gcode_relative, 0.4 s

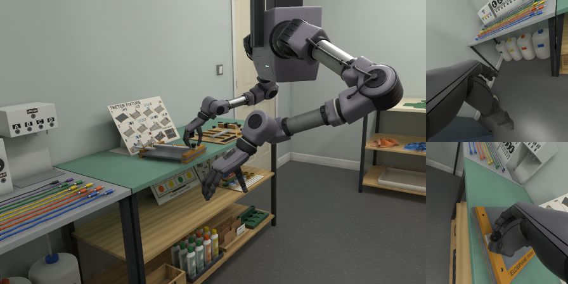R 332 -391 72, 0 -1 -100, 99 13 -1, 28, tips 15 25 124, 22 68 125, 5 68 126, -11 41 63, -27 38 57. L 320 389 133, 0 0 -100, -100 0 0, 96, tips 15 12 123, 26 -105 124, 5 -106 125, -16 -106 122, -40 -102 103. Base. Camera 496 1330 541, -15 -96 -26, -99 16 -4

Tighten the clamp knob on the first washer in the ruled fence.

T1 G91 G1 X-1.3 Y-1.2 Z0.5 A-0.2 B0.2 C18.5 S28.1
T1 M100 (ring) 0.1 -0.8 1.0
T1 M100 (little) 0.1 -0.4 1.4
